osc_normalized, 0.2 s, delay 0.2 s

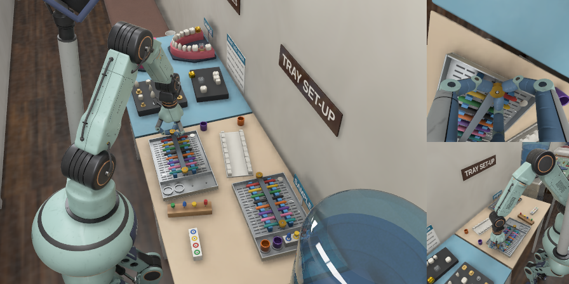R 235 377 35, 0 1 -100, 100 9 0, 18, tips 0 -18 131, 15 7 131, -13 9 131. Base. Camera 212 -934 1168, 10 73 -67, 99 -16 -2

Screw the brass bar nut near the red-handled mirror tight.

[0.007, 0.000, -0.006, 0.001, -0.010, 0.210, 0.97, 0.000, 0.000, 0.000, 0.000, 0.000, 0.000, -0.004, -0.009, -0.006, 0.000, 0.000, 0.000]
